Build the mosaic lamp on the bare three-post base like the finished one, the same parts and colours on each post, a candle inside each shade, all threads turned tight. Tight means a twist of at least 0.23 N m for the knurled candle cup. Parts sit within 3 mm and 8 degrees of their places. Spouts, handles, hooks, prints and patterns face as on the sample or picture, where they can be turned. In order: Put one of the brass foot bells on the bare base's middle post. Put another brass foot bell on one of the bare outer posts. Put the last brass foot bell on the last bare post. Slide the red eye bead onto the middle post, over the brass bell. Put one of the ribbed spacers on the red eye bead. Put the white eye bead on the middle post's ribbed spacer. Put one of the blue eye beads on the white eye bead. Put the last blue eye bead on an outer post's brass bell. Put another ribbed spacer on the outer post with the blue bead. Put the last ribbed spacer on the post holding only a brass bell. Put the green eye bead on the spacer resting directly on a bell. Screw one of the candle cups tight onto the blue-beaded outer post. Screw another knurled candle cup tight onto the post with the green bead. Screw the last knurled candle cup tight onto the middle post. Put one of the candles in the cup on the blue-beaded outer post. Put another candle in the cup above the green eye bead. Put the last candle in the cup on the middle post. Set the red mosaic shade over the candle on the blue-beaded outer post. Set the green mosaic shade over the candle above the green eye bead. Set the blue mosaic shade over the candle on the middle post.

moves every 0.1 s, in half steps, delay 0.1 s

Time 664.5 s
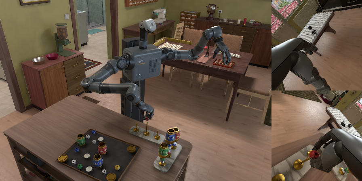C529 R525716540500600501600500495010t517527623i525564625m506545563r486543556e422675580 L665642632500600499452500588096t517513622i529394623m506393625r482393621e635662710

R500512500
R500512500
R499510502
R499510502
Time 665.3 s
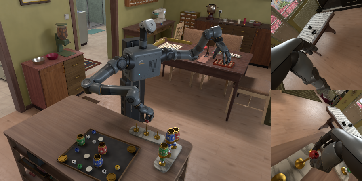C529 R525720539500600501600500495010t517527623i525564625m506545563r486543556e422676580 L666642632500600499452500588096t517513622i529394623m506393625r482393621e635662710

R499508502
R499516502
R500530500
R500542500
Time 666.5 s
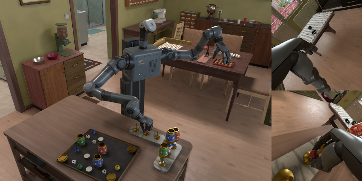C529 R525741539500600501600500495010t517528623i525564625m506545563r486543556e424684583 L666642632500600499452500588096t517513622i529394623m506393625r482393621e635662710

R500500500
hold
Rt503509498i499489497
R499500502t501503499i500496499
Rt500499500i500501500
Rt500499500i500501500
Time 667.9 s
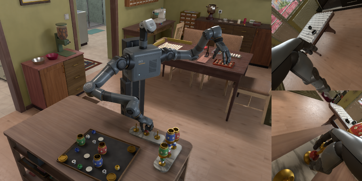C529 R525741539500600500600500495018t517523623i526570625m506544572r487540564e425685583 L665642632500600499452500588096t517513622i529394623m506393625r482393621e635662710

R498500499t500504500i500496500
hold
R500502500498500499500t500503500i500497500
Rt500499500i500501500
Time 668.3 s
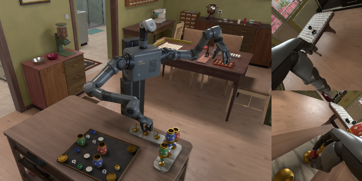C529 R525741539499600500600501495011t517527623i525567625m506543575r487540566e424685584 L665642632500600499452500588096t517513622i529394623m506393625r482393621e635662710

Rt501504499i500496499m500500499r500500499
Rt501509498i499491498m500500497r500500497
Rt501511497i499488497
Rm500500497r500500497
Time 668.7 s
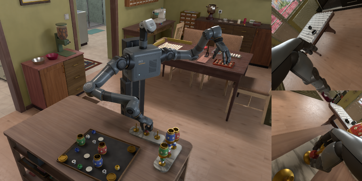C529 R525741539500600499600500495010t517528623i525565624m506543573r487540565e424685584 L665642632500600499452500588096t517513622i529394623m506393625r482393621e635662710

Rt502512497i499489497m500500497r500500497
Rm500500497r500500497
Rm500500497r500500497
R500498500500502500500
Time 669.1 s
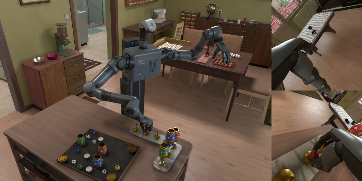C529 R525741539500600499600500495009t516529623i525565625m506544570r487540561e424685584 L665642632500600499452500588096t517513622i529394623m506393625r482393621e635662710

R500498500502506501500m500500497r500501497
R500498500500512500500
R500498500500516500500m500500497
R500498500500518500500m500501498r500501499
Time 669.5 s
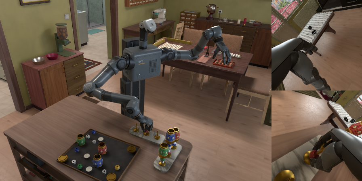C529 R525741539499600500600501490009t516529623i525565625m506544566r487541558e424685584 L666642632500600499452500588096t517513622i529394623m506393625r482393621e635662710

R500500500500516500500
R500500500500512500500
R500500500500508500500
hold
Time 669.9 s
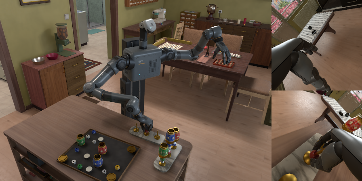C529 R525741539499600500598501479009t516529623i525565625m506544564r487542557e424686586 L665642632500600499452500588096t517513622i529394623m506393625r482393621e635662710

hold
Rt502508498i499491497m500500499r500501499
R498502499t501503499i500497499m500500499r500501500
Rt500499500i500501500m500500501r500499500
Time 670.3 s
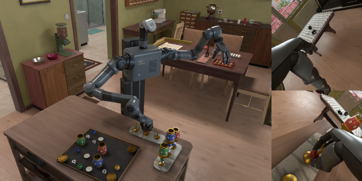C529 R525741539499600500597500477009t516529623i525565625m506545564r486542557e423687587 L665642632500600499452500588096t517513622i529394623m506393625r482393621e635662710

Rt500499500m500500501r500499501
Rt500498500i500502500
R500500500t500498500i500502500
Rt500496500i500504500
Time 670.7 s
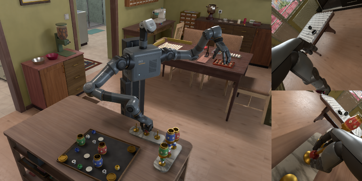C529 R524741539499600500597501477013t516526623i525567625m506544565r487542557e423687587 L665642632500600499452500588096t517513622i529394623m506393625r482393621e635662710

Rm500500502r500500502
Rt500496500i500503500m500499505r500499505
R499494502t501497500m500500506r500499505
R499480502m500500506r500499506
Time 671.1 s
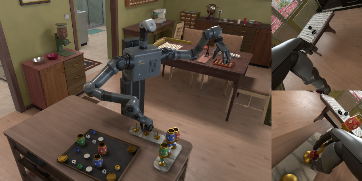C529 R524741539499600500597501477018t516523623i526571625m506544568r487541561e423687587 L665642632500600499452500588096t517513622i529394623m506393625r482393621e635662710

R500458500m500500505
R500434500m500500504r500500503
R498416499r500500502
R497402497t500500501
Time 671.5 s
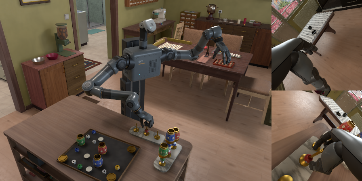C529 R524730539500600500597500477020t517521623i526571625m506544574r487540566e422683585 L665642632500600499452500588096t517513622i529394623m506393625r482393621e635662710

R476414488500504500500
R440452469500508500500
R412486459501510498500
R402506456501512498500
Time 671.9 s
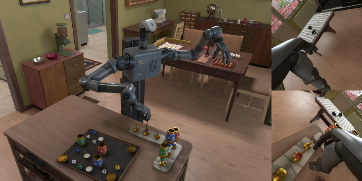C529 R516715535500600499596500474020t517521624i526571625m506544575r487540567e417674585 L666643632499600499452500588096t517513622i529394623m506393625r482393621e635662710

R398516458502514501500
R399522462500514503500
R400524468499514502500
R400524470500516500500
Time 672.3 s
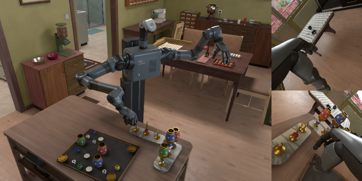C529 R491719526500600500593500463020t517521624i526571625m506544575r487540567e408670599 L666642632499600499452500588096t517513622i529394623m506393625r482393621e635662710

R398526474500516500500
R397530478500514503500
R397530484500514503500
R399530485500514500500
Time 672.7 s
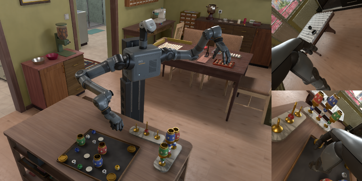C529 R471725521500600500589500454020t517521624i526571625m506544575r487540567e406672607 L665642632500600499452500588096t517513622i529394623m506393625r482393621e635662710

R398532489500514500500
R397534494500514503500
R402536497502514501500
R412534498500512500500
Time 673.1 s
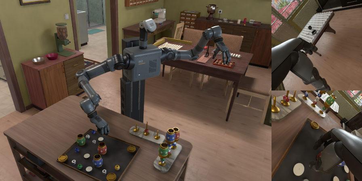C529 R449732519500600500583500444020t517521624i526571625m506544575r487540567e405675615 L665642632500600499452500588096t517513622i529394623m506393625r482393621e635662710

R430530500499508502500
R453526501
R475518503500502500500
hold
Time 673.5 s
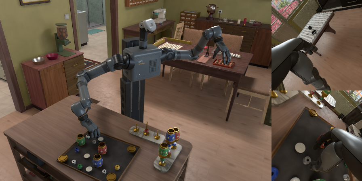C529 R435738519500600500580500440020t517521624i526571625m506544575r487540567e405677619 L665642632500600499452500588096t517513622i529394623m506393625r482393621e635662710

hold
hold
R500500500
R500504500
R501512498500500503500
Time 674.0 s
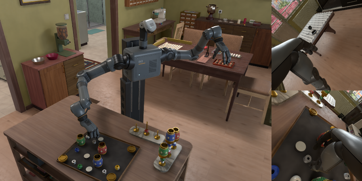C529 R435738519500600500580500440020t517521624i526571625m506544575r487540567e405678619 L665642632500600499452500588096t517513622i529394623m506393625r482393621e635662710

R503522497
R501536498e503506493
R502540501
R500530500
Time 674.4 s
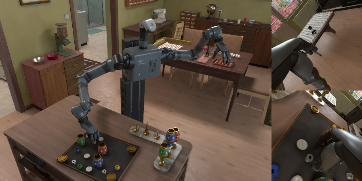C529 R435743519499600500580501440020t517521624i526571625m506544575r487540567e406678618 L666642632500600499452500588096t517513622i529394623m506393625r482393621e635662710

R500518500
hold
hold
hold
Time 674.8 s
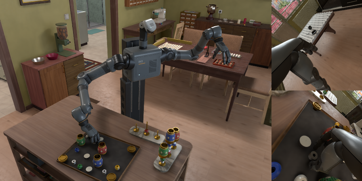C529 R435748519499600500580501440020t517521624i526571625m506544575r487540567e407680617 L665642632500600499452500588096t517513622i529394623m506393625r482393621e635662710

R499502502t500506500i499496500
hold
R499502502t500506500i499496500
Rt500505500i499496500
Rt500504500i499496500
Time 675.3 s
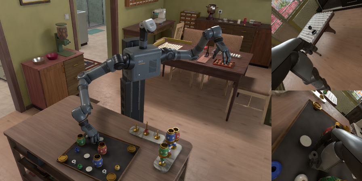C529 R435748519499600500580501440013t517527624i525567625m506544575r487540567e407680617 L665642632500600499452500588096t517513622i529394623m506393625r482393621e635662710

Rt500505500i499496500
Rt500501500i500499500
Rt501505498i500495498r500500499
Rt501510497i499491497m500500497r500500497
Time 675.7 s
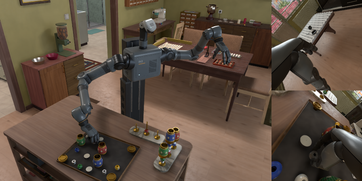C529 R435748519499600500580501440008t516530624i525565625m506544575r487540567e407680618 L665642632500600499452500588096t517513622i529394623m506393625r482393621e635662710

R500498500t502514496i499488496
R502484501t502513496m500500497r500500497
R507468501i499488496m500500497r500500497
R527454499500498500500m500500497r500500497
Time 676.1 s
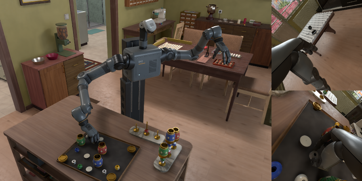C529 R435746519499600500580501440006t516532623i525564624m506544571r487540563e406679618 L665642632500600499452500588096t517513622i529394623m506393625r482393621e635662710

R552446499501494498500t503511497m500500497r500500497
R574444498500490500500
R588450499500488500500m500500497r500501497
R593456503500486500500e500482472
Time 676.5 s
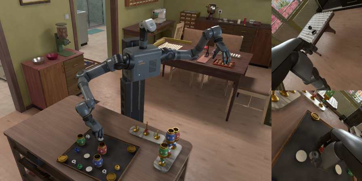C529 R448735519499600500583501444006t516532623i525564624m506544568r487540560e405676615 L665642632500600499452500588096t517513622i529394623m506393625r482393621e635662710

R593458506501486498500e501482467
R593460509501486498500m500500497r500501499
R596462511498486499500
R598464515498486499500
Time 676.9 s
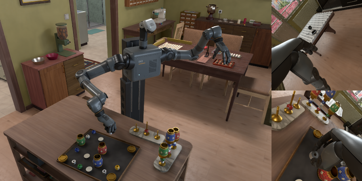C529 R466727520499600500588501452006t516532623i525564624m506544565r487541558e406673609 L665642632500600499452500588096t517513622i529394623m506393625r482393621e635662710

R596466519500486500500
R595468523500486500500
R595468526501486498500
R595470529501486498500
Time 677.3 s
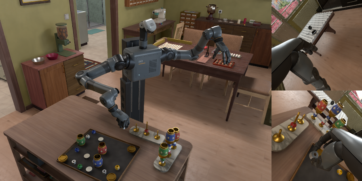C529 R487719524499600500592501462006t516532623i525564624m506544564r487542557e408671600 L665642632500600499452500588096t517513622i529394623m506393625r482393621e635662710

R593472532500486497500e522488451
R593474534500488497500e522492454
R591476538500488500500e533506450
R583484537500488500500e534514455
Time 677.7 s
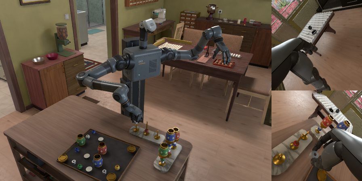C529 R508713531499600500596501471006t516532623i525564624m506544564r487542557e413668589 L665642632500600499452500588096t517513622i529394623m506393625r482393621e635662710

R570492534500488497500
R549502525
R529508516
R512506507
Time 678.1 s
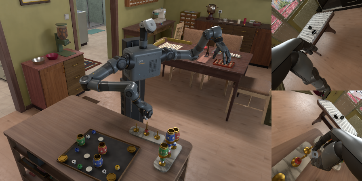C529 R523712538499600500598501478006t516532623i525564624m506544564r487542557e420672581 L666642632500600499452500588096t517513622i529394623m506393625r482393621e635662710

R503502503
Rt504511497m500501500r500501499
hold
hold
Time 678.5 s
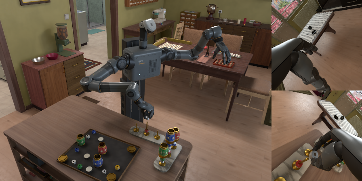C529 R525713539500600500598500478006t516532623i525564624m506544563r487542557e421673581 L665642632500600499452500588096t517513622i529394623m506393625r482393621e635662710

R499504502
R497508503
R497510503
R497512500
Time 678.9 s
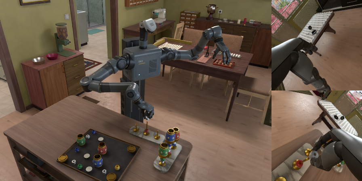C529 R525714540500600500598500478007t517531623i525564624m506545563r486543556e420673581 L665642632500600499452500588096t517513622i529394623m506393625r482393621e635662710

R497512500
R499510502
R500510500
R500512500
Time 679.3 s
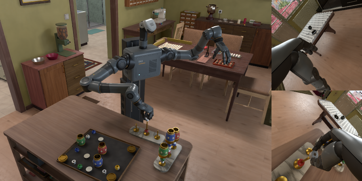C529 R524716540500600500598500478007t517531623i525564624m506545563r486543556e420674582 L665642632500600499452500588096t517513622i529394623m506393625r482393621e635662710

R500512500
R500510500
R500510500
R500510500
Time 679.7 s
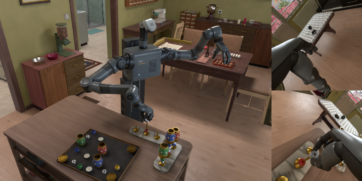C529 R524718540500600500598500478007t517531623i525564624m506545564r486543556e420675582 L665642632500600499452500588096t517513622i529394623m506393625r482393621e635662710

R500510500
hold
hold
hold
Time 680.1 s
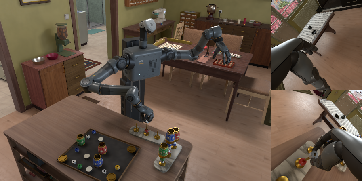C529 R524720540500600500598500478007t517531623i525564624m506545564r486543556e420676583 L665642632500600499452500588096t517513622i529394623m506393625r482393621e635662710

R499508502
R500518500
R500532500
R500544500
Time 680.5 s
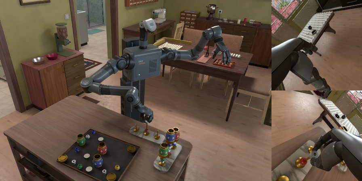C529 R524722540500600500598500478007t517531623i525564624m506545563r486543556e420677583 L666642632500600499452500588096t517513622i529394623m506393625r482393621e635662710

R499550502
R499548502
R500536500
R500522500
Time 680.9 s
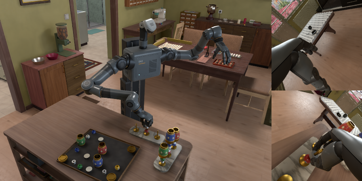C529 R524734540500600500598500478007t517531623i525564624m506545564r486543556e422682585 L666642632500600499452500588096t517513622i529394623m506393625r482393621e635662710

R500510500
hold
hold
hold
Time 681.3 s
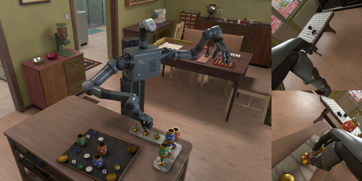C529 R524736539500600500598500478007t517531623i525564624m506545564r486543556e422682585 L665642632500600499452500588096t517513622i529394623m506393625r482393621e635662710

Rt501506498i499494498
R499500502t499500500i500499500
Rt500499500i500501500
R500498500t500498500i500502500
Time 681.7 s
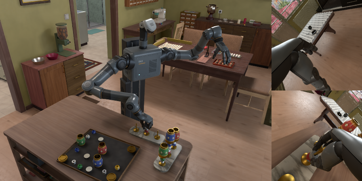C529 R524736540500600500598500478008t516531623i525564624m506545564r486543556e422682585 L666642632500600499452500588096t517513622i529394623m506393625r482393621e635662710

R500486500t501498500i500502500
R500472500t501497500i500502500
R500452500t500493500i500505500m500499504r500499504
R500436500t500494500i500503500m500500506r500497506
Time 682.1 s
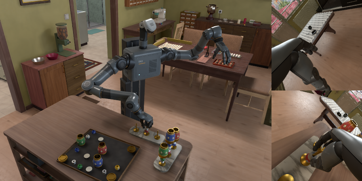C529 R524732540500600500598500478012t517528623i525567625m506545564r486543556e421680584 L665642632500600499452500588096t517513622i529394623m506393625r482393621e635662710

R500432500i500502500m500500506r500497507
R500436500i500501500m500500506r500499505
R500454500t500499500m500499505r500500504
R500472500m500499504
